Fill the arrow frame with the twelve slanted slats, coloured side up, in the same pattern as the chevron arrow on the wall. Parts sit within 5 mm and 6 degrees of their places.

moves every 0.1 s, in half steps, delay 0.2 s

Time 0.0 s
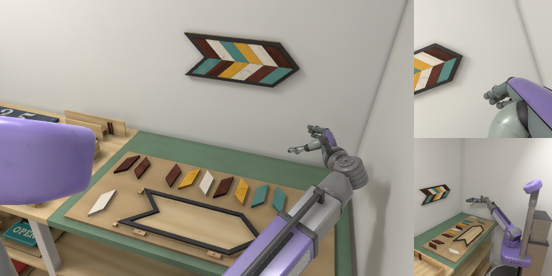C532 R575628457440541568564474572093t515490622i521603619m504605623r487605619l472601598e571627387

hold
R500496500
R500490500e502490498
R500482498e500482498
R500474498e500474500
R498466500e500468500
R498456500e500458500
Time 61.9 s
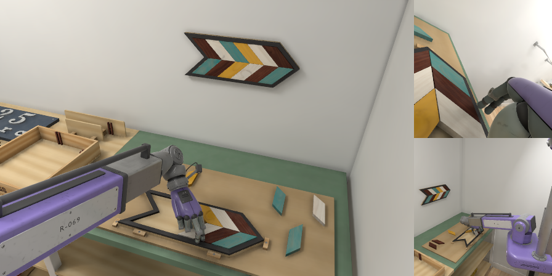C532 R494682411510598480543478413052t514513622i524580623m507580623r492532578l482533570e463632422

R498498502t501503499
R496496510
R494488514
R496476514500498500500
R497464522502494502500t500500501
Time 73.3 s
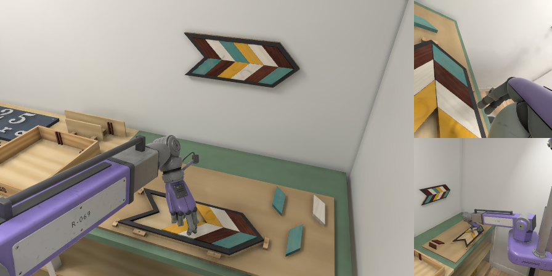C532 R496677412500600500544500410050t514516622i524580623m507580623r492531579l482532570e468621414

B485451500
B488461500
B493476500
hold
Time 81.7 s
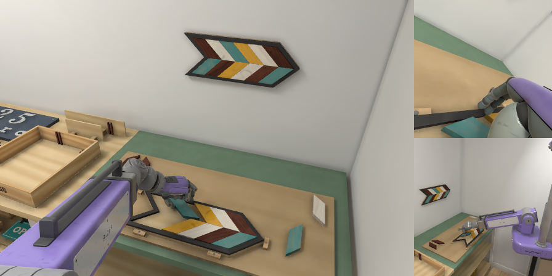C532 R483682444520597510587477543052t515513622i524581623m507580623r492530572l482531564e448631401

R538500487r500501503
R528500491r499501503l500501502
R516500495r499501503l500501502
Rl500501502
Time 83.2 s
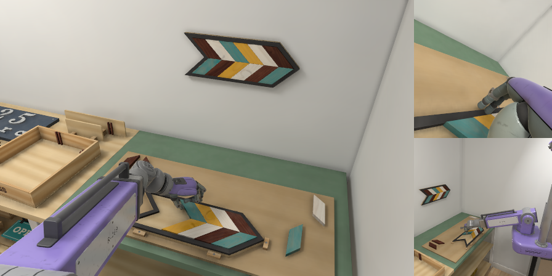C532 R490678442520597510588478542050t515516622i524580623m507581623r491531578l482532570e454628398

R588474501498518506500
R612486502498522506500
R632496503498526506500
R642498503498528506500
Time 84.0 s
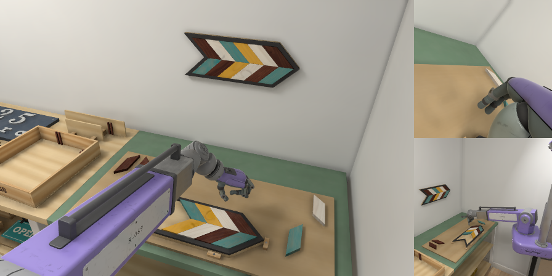C532 R537673442512599501599488512051t515515622i524580623m507581623r491531579l482532570e490622411

R646498503500530506500
R648500503500530506500
R644506501500528506500
R640514501502528506500
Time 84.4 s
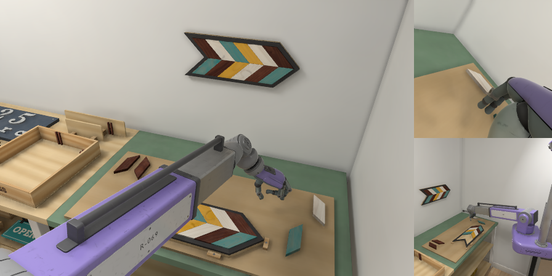C532 R566674443506600499599494491051t515515622i524580623m507581623r491531578l482532570e518621420

R630526501502526506500
R616534502502524506500
R590534501502518504500
R562526500502512500500
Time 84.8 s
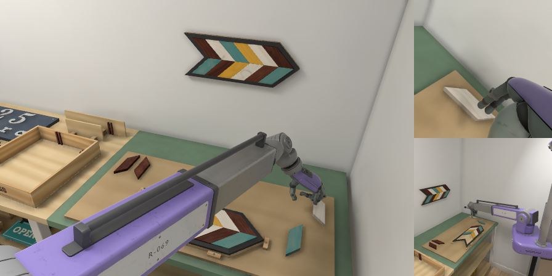C532 R591679443500600500596500474051t515515622i524580623m507581623r491531579l482532570e545624427

R532516499500508500500
R512508498
hold
R498498498
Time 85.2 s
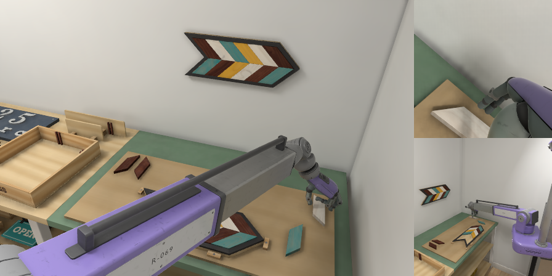C532 R598683443500600500595500469051t515515622i524580623m507581623r491531578l482532570e554628430

hold
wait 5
R496508498t500503500m500497501
R496520498502500500500t500506500i500497500m500494501
R496522498t500509500i500493500m500491500
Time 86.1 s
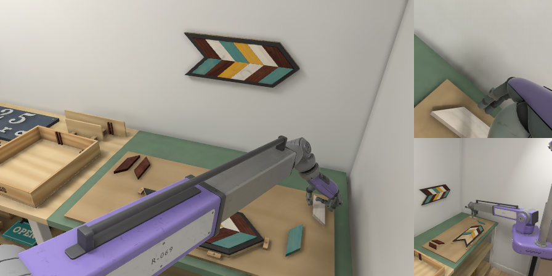C532 R597683443500600500595500469050t515516622i524580623m507580623r491531578l482532570e554628430

R498514498t500508500i500492500m500494500
Ri500492500m500494500
R500500500t501505498i500492499m499493498r500500498l501500500
R500500500t502519493i499487497m499486495r500499496l501499497
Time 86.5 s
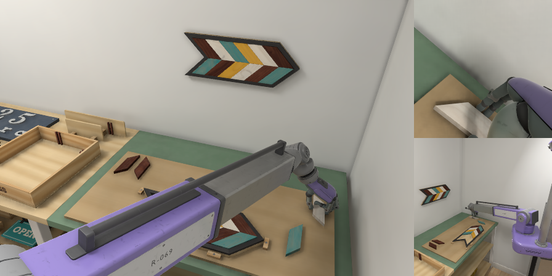C532 R597687443500600500595500469035t515523622i524573623m507573623r491531578l482532570e553632429

Rt503527489i498485496m499484494l502499496
R498496498t503525491i498488497m500488495r500499496l502499496
R498488498t503526491i499486497m499486495r500499496l502500496
R490472498500498498500t502526491i499485497m499485495r500499496l501499496
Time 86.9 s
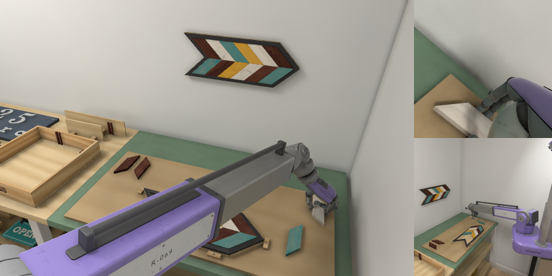C532 R597687443500600500595500469032t515523621i523570623m507570622r491530575l483531565e554632429

R480458499500496498500t502525492m499486496r500499496l501499496
R456454498500492500500t502523493i498487498m500487496r500499496l500499496
R430462497500486500500t502521494i499488498m500488497r500499496
R400478496500482500500t501518495i499490498m500490497r500499496l500500498
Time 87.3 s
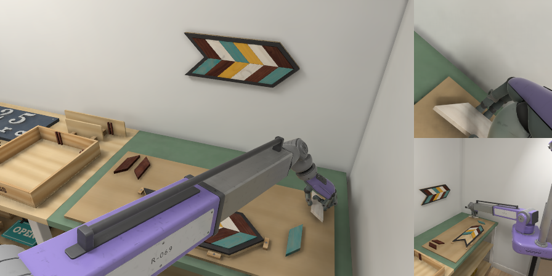C532 R593681443500600500596500472032t515523622i524570623m506570623r492529571l484530561e549626428

R376490498500478500500t501515496i499492498m500491497r500499496l500501498
R364496497500474500500t501512497i499494499m500493498r500500496
R358498497500472502500t501511497m499494498l500501499
R356500497500472502500t501512497m499493498r500500497
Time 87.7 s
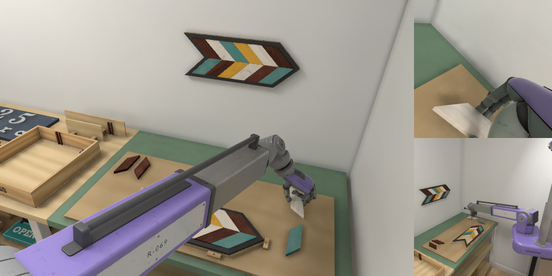C532 R567678443501600501599499489033t515522622i524570623m507570623r492528566l483531557e528623422

R356500497500474502500t501515496i499493499r500500497
R354498497500474500500t501516496m500492498
R354498497500472502500i499492499r500501498
R354500499500472502500m500492497
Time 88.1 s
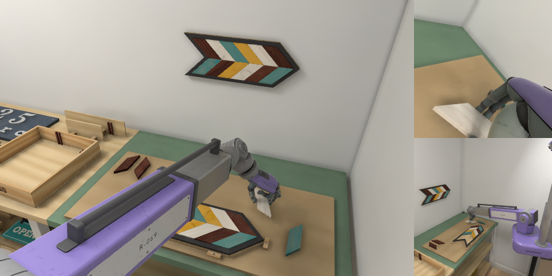C532 R541678443501600500600499505033t515522622i524570623m506570623r492528565l483531557e502623415

R358500499500472502500t501514496
R358500497500474502500t501513497i499493499
R356500497500472502500
R358500499500474502500t501512497i499494499m499493498
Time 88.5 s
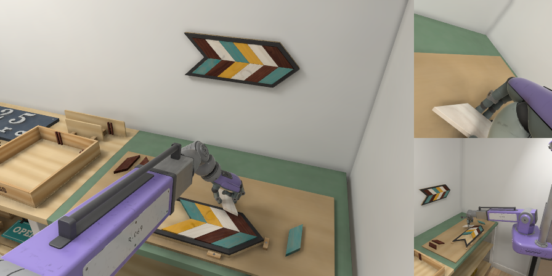C532 R512678442501600500597499525033t515522622i524569623m507569623r492529564l483531557e478622408

R360502499500474502500
R376506498500476502500m500494498
R394508498500478502500t501514497
R422508499500484502500
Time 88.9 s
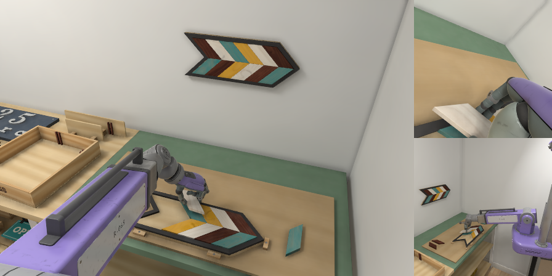C532 R482679442501600500590499543033t515521622i523569623m506569623r492529564l483531557e457622403

R448508500500490502500
R474504501
R490502500500498502500
hold
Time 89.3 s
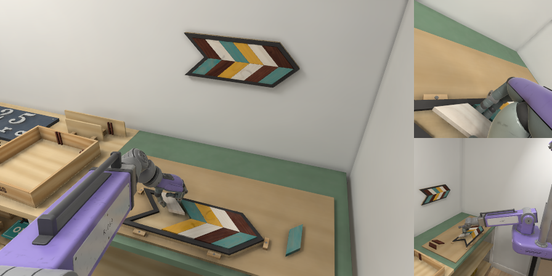C532 R472680442501600500587499549033t515522622i523570623m507570623r492529564l483531557e448624401

hold
R502498500
hold
hold
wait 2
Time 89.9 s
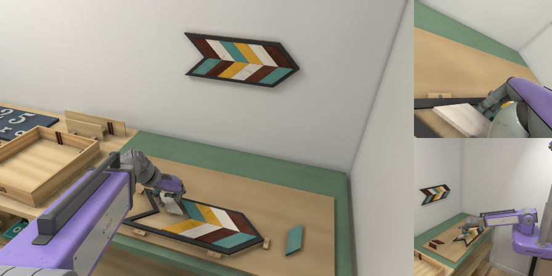C532 R472680442500600500587500549033t515522622i523570623m507570623r492529564l483531557e448623401

R504500498
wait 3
R502506500
R502514500
R502518500
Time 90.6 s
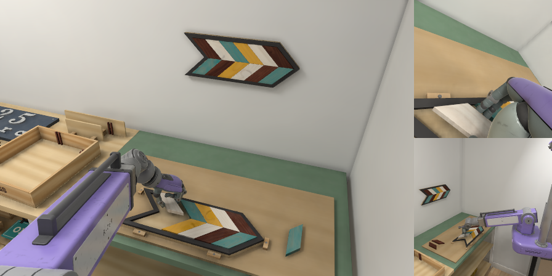C532 R473681442500600500587500549033t515522622i523570623m507570623r492529564l483531557e449624401

R500514498
R500508498
hold
hold
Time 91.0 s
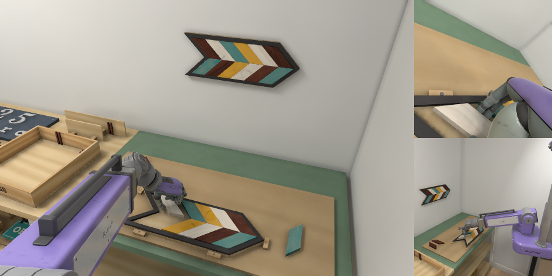C532 R473684442500600500587499549033t515522622i523570623m507570623r492529564l483531557e449627401

R502498500
hold
Rt500507499i500497500m500496499r500500499
R500500500t500499500i500499500m500499500r500500499l499500500
Ri500501500m500501500r499500500l499500500
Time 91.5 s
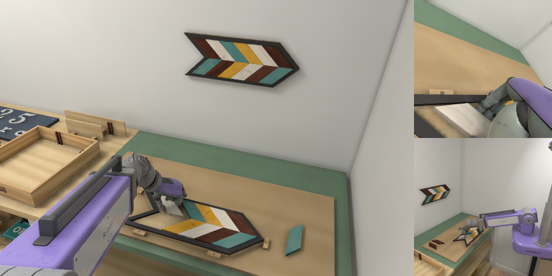C532 R473684442500600500587500549034t515521622i523570623m507570623r492529564l483531557e449627401

Rr499500500l501500500
R496498504502502494500t500500499i500501500m500501500r500500501l501500500
R489494516506504486500t500499500i500502500m500502500r501500500
R481492523511506478500t500495500i500505500m500505500r500500501l500500501
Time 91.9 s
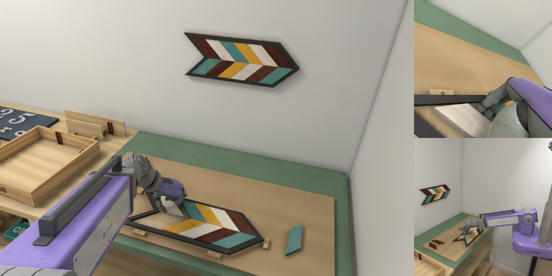C532 R473684442501600500587499549037t515520622i523571623m507571623r492529564l482531556e448627401

R479490527513508474500i500507500m500506500r500500503l500499505
R485492523513506478500t500498501i500505500r499501509l500500509
R499494514508504486500t500501500l500501510
R518496501504502494500t500503500i500500499r500501506
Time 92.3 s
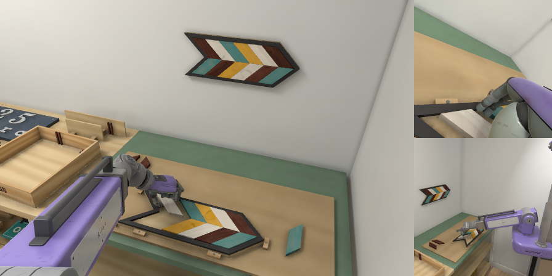C532 R469682448517598508588481544047t515515622i524577623m507577623r492529569l482530561e439630404

R532498491r500501503l500502504
R534498489t501502500r500501503l500501502
R530498491l500501502
R518498495t501502500
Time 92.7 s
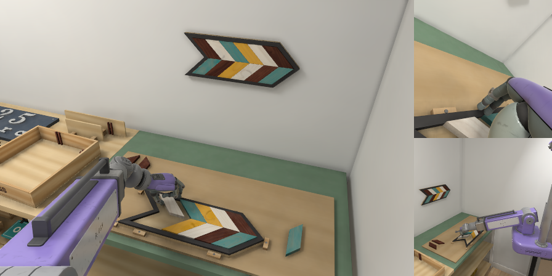C532 R474682447520598510588478543046t514517622i524577623m507578623r492530576l482532568e442631403

R510500496t501503500l500500503
R504500498l500500501
Rl500500501
Rt501504500l500500501
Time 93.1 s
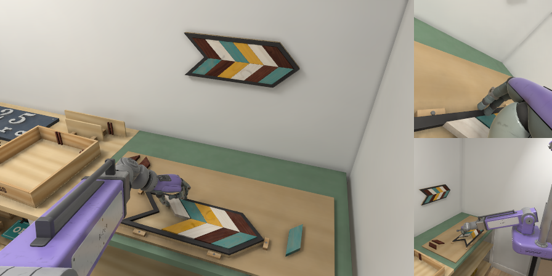C532 R476682447520598510588478543046t514517622i524577622m507578623r491531578l482532570e444631403

hold
R504498498
Rt502504499
R506500498t502504499
Rt502504499
hold
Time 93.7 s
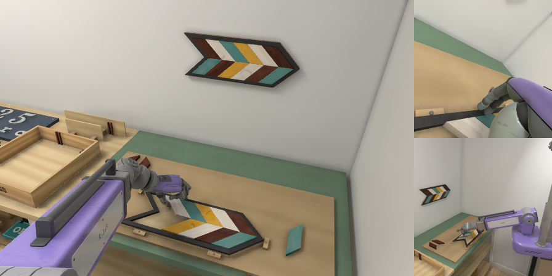C532 R477682446520598510588478543046t515517622i524577622m507578623r491531578l481532570e444631402

Rt501505500
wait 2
R496498496t501502500i500503501m499503500
R490496494498500502500t501502499
R492488496494500510500t501501499i500502500
R498478498489500522500t500498500
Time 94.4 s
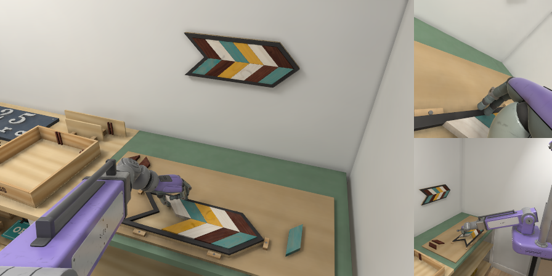C532 R476682446519598509588479543047t516518622i524580623m506580623r491531578l481532570e443631402

R504472500487500528500t499497501
R506474500487500526500
R504482500491500518500t499498500
hold
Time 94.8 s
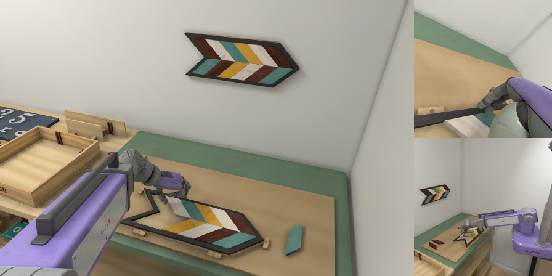C532 R476678445506600502590494544049t516516622i524580623m506581623r491531578l481532570e449622405

hold
hold
B501503500
B503511500
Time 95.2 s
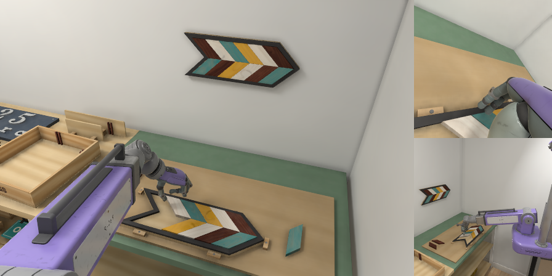C532 R475677445500600500590500544051t515515622i524580623m506581623r491531578l481532570e450621406

B507523500
B511535501
B514546501
B516554501
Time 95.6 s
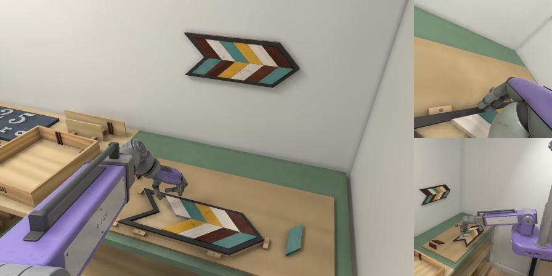C532 R465676449500600500590500544051t515515622i524580623m506581623r491531578l481532570e442621408

B518560501
R500498500 B519564501
B519565501
B519563501
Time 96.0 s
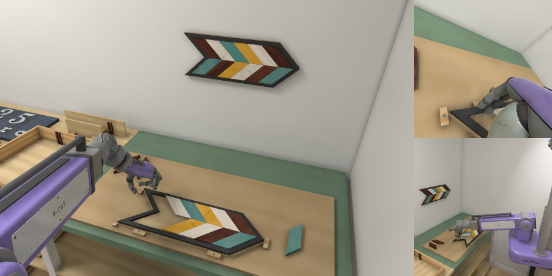C532 R443677456500600500590500544051t515515622i524580623m506581623r491531578l481532570e418621416

B518559501
B515551501
B512543501
B509532501
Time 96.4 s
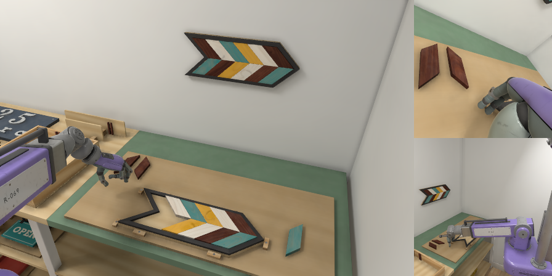C532 R416677465500600499590500544051t515515622i524580623m506581623r491531578l481532570e393621424

B506520501
hold
hold
hold
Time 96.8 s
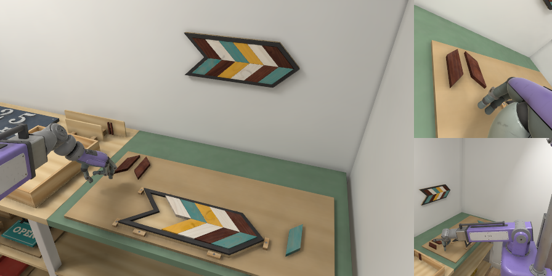C532 R409677467500600500589500545051t515515622i524580623m506581623r491531578l481532570e384621427

hold
hold
hold
hold
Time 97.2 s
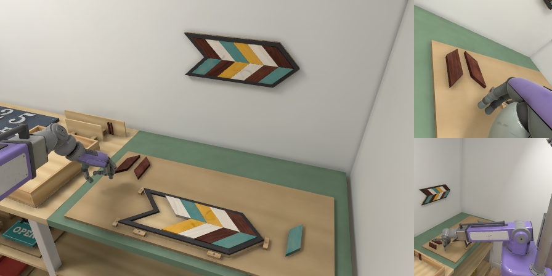C532 R409676467500600500589500545051t515515622i524580623m506581623r491531578l481532570e384621427

R502498502500502500500
R504498508500506500500
R511498526500516500500
R520500547500528500500
R529500571500544500500
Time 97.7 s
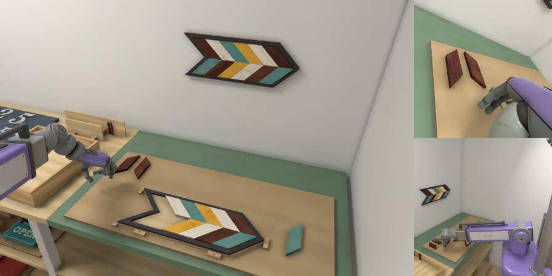C532 R410676469500600500592500540051t515515622i524580623m506581623r491531578l481532570e384621430

R537502591500558500500
R542508606500566500500
R542514608502566500500
R539522597502560500500
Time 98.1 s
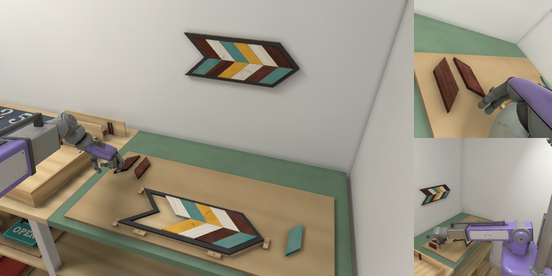C532 R416677486500600499600500504051t515515622i524580623m506581623r491531578l481532570e387622457

R531524579500550500500
R522522553500534500500
R513514530500518498500
R508506510500508498500
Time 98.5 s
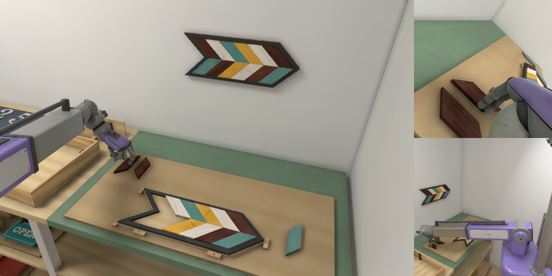C532 R423682503499600500595501469051t515515622i524580623m506581623r491531578l481532570e393627483

R502500502
hold
hold
hold
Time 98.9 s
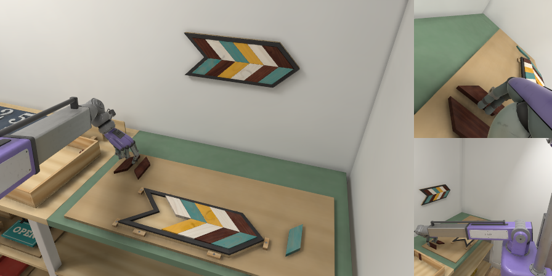C532 R424683505500600500594500466051t515515622i524580623m506581623r491531578l481532570e394628486

R500510496t500502500i500498500m500498500
R500520496500500502500t500505500i500494500m500494500
R500520496t500508500i500491500m500491500
R502512498t500509500i500495500m500494500
R502506498i500496500m500494500
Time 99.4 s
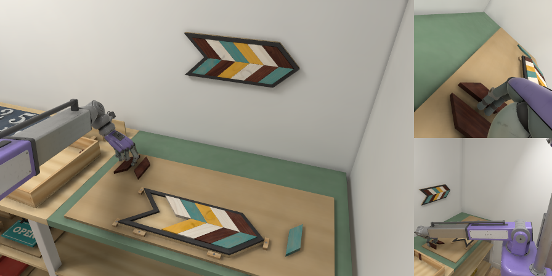C532 R423686505499600500594500466041t515519622i524575623m506575623r491531578l481532570e394631486

Rt500500499m500496499
R500500498t502513495i499491498m500489496r500499497l501500498
Rt503527490i498485497m500484494r500499496l502499496
R500496498t503529489i498485497r500499496
